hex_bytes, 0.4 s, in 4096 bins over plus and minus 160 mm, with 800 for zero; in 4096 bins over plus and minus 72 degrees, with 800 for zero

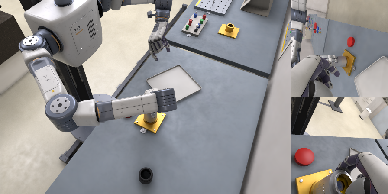R 23 748 493, 0 100 0, -25 0 97, 54, tips 15 11 125, 24 81 126, 6 81 126, -10 40 66, -22 39 60. L 78 670 746, 41 82 -41, 71 0 71, 44, tips 15 -6 124, 15 -87 125, 6 -44 74, -10 -41 66, -21 -39 60. Base. Camera 842, 0 80 60, 100 0 0

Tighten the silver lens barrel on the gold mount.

8058007FF800805A959DA8179317D97F07AB7F38017857E78008007D980D8107D38008008008008008008A9800800800800800800800800800800800800800800800800800800
